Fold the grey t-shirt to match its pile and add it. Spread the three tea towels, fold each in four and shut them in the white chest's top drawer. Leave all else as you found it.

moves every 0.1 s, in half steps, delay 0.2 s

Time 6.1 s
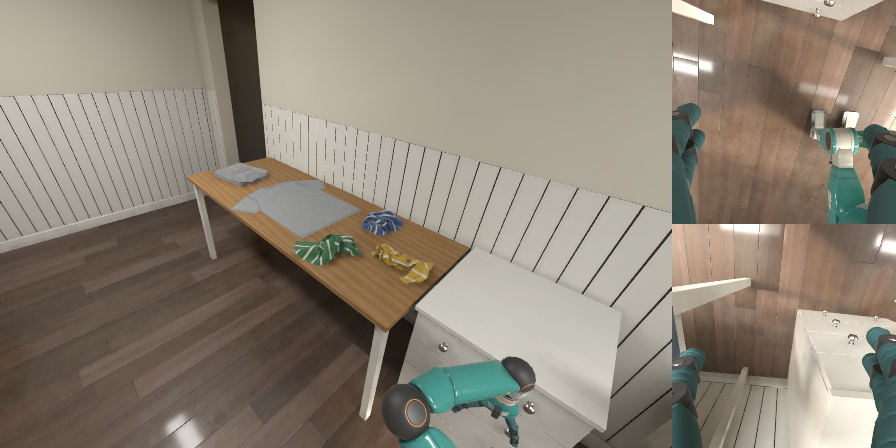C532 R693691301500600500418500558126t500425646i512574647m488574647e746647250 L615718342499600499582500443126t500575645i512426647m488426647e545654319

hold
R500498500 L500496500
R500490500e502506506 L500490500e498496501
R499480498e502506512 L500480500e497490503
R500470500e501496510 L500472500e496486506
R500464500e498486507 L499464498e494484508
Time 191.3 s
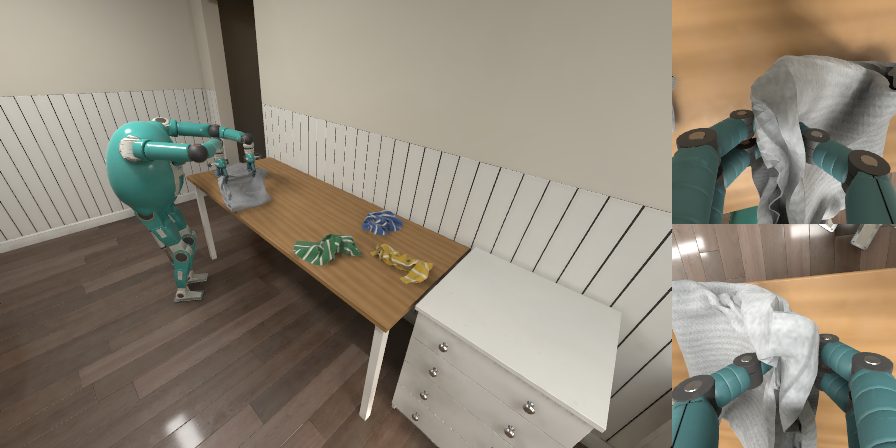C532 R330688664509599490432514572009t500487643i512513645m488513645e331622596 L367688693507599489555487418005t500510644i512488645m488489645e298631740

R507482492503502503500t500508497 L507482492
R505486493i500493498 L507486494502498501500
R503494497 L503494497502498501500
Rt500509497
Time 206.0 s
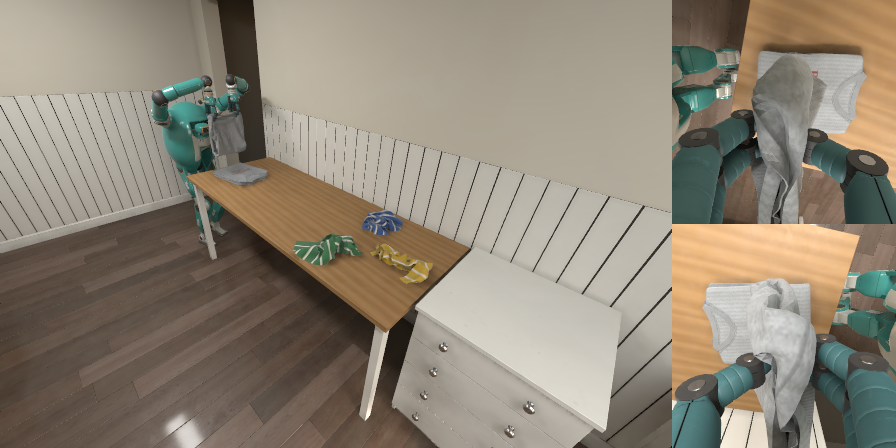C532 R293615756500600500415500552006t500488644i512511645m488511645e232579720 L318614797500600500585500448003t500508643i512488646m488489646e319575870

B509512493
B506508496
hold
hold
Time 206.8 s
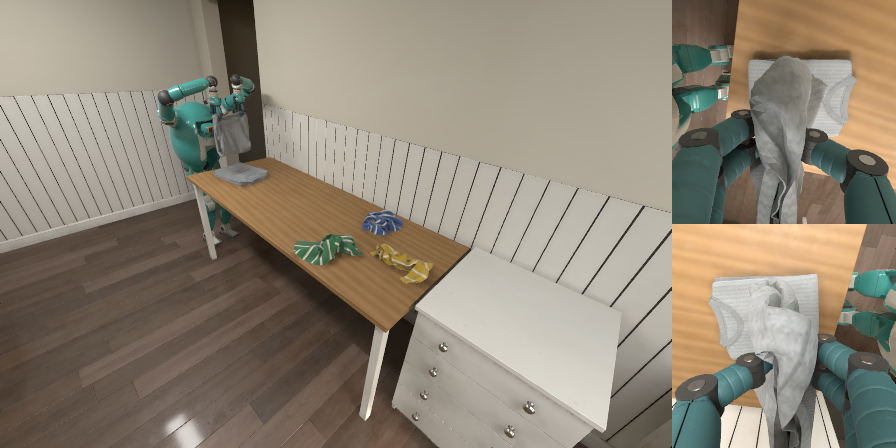C532 R298614758500600500416500554006t500488644i512511645m488511645e236579722 L324614798500600500584500446003t500508643i512488646m488489646e326575870

hold
E500507
E500529
E500561
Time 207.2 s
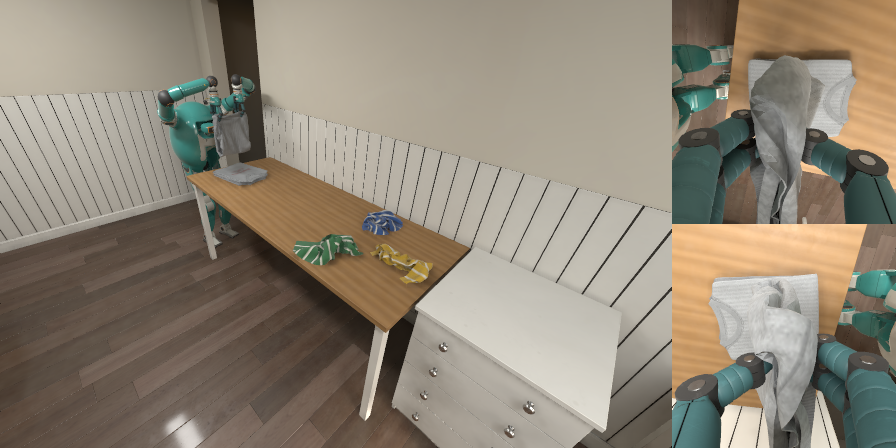C532 R299614758500600500416500554006t500488644i512511645m488511645e236579722 L325614798500600500584500446003t500508643i512488646m488489646e327575870

E500593
E500613
E500615
E500599
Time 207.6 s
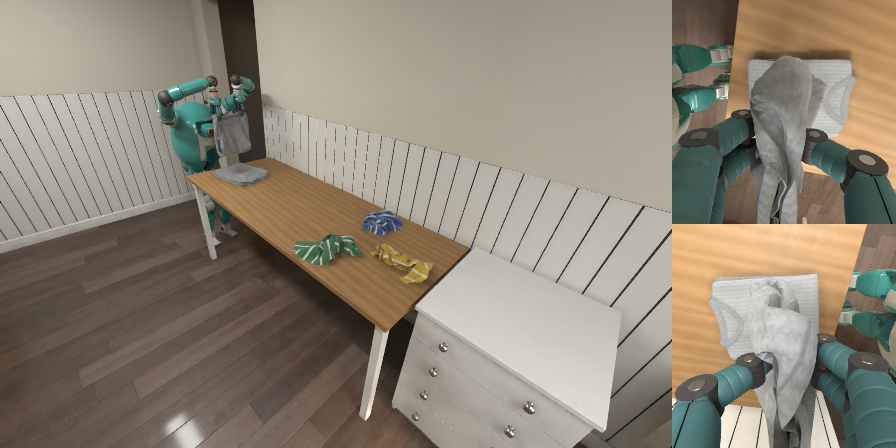C532 R299614758500600500416500554006t500488644i512511645m488511645e236579722 L325614798500600500584500446003t500508643i512488646m488489646e327575870

E500567
hold
hold
hold
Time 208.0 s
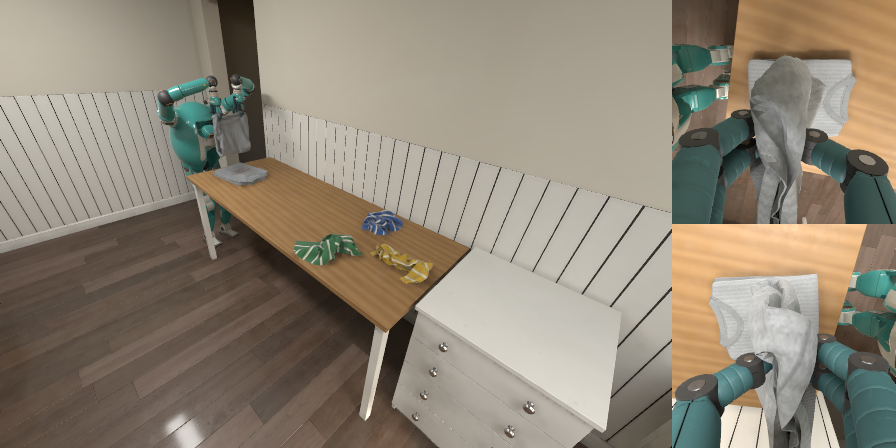C532 R298614758500600500416500554006t500488644i512511645m488511645e236579722 L325614798500600500584500446003t500508643i512488646m488489646e327575870

hold
hold
hold
R492502505 L490502506
R481504512 L479504511
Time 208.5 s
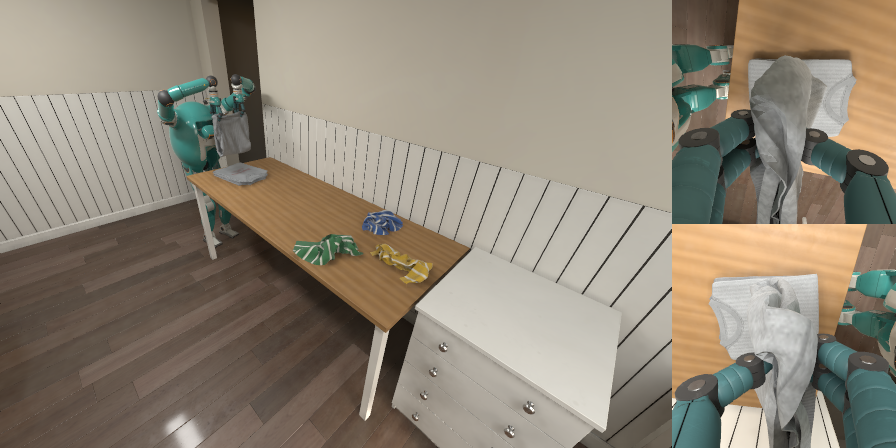C532 R298614758500600500416500554006t500488644i512511645m488511645e236579722 L325614798500600500584500446003t500508643i512488646m488489646e327575870

R472506515500498500500 L469506515500498500500
R468510518 L464510518
R465514520 L462514522
R466518521 L462518522500498500500
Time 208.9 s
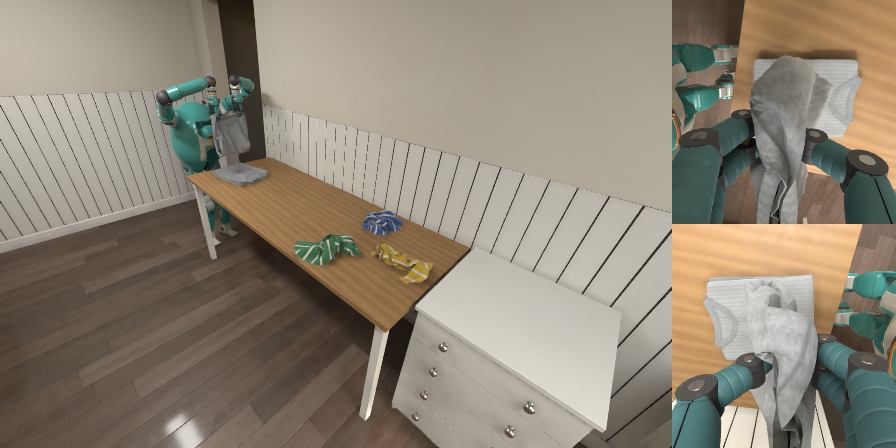C532 R293616761500600500415500553006t500488644i512511645m488511645e233579720 L319616801500600500584500446003t500508643i512488646m488489646e327574873

R466520521500498500500 L463520521
R466522521e482500490 L464522518
R467524519500498500500e483498492 L464524518500498500500
R470524516 L467524519
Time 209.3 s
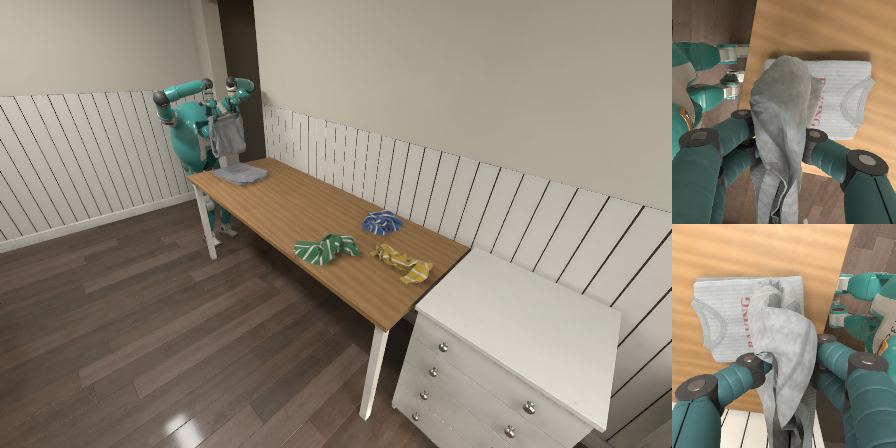C532 R287620765500600500415500553006t500488644i512511645m488511645e231580718 L311620805500600500585500447003t500508643i512488646m488489646e327574877

R471526518 L470526519
R471528518 L470530516501500502500
R472534515 L472534515
R475538516 L475538516
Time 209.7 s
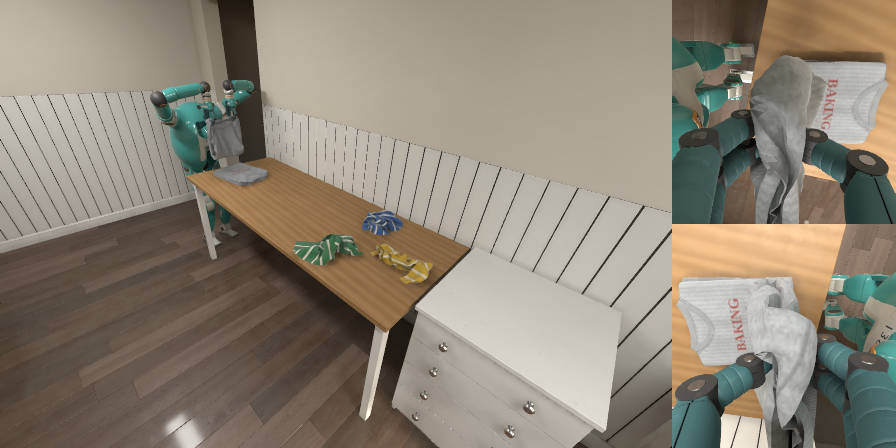C532 R280625769500600500415501552006t500488644i512511645m488511645e228580716 L304625809501600500585499448003t500508643i512488646m488489646e327575880

R480540513 L480540513e503504508
R485542510 L485542510
R490546506 L490544506
R493548504e503514493 L493548504
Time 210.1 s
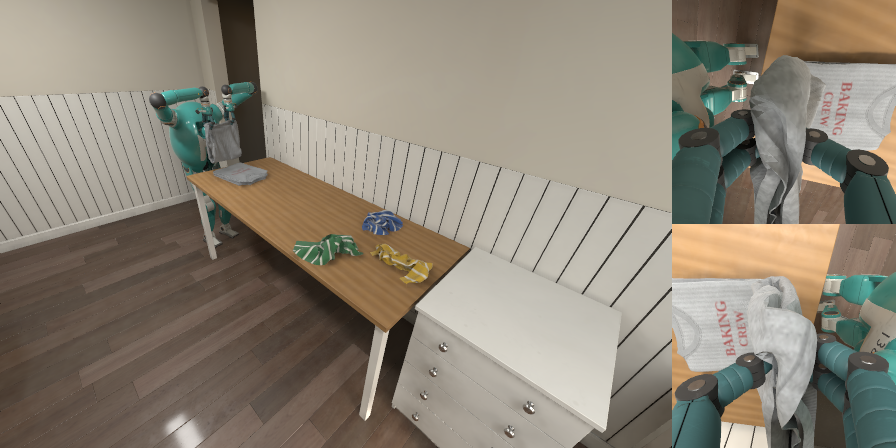C532 R274635772500600500415500552006t500488644i512511645m488511645e226583714 L299635812500600500585500448003t500508643i512488646m488489646e328576881

R497546502e504514495 L497548502
R500544500501500502500e506518494 L500546500
R507542496502500503500 L507542496501500502500
R515542490503500505500 L517540489503498505500
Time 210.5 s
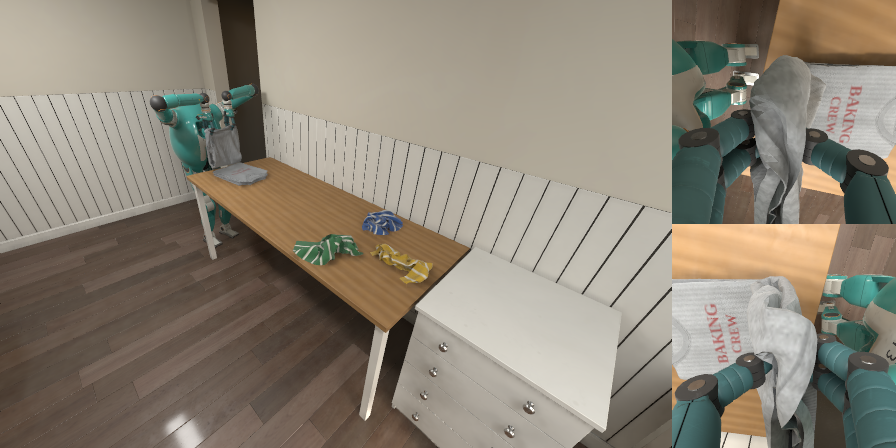C532 R274645773500600500415500552006t500488644i512511645m488511645e228587713 L298645813500600500585500448003t500508643i512488646m488489646e330580880

R524538482503500505500 L527538483504500507500
R530536481503500505500 L533536481503500505500
R532534480503500505500 L533534481503500505500
R530532481503500505500 L532532482503500505500
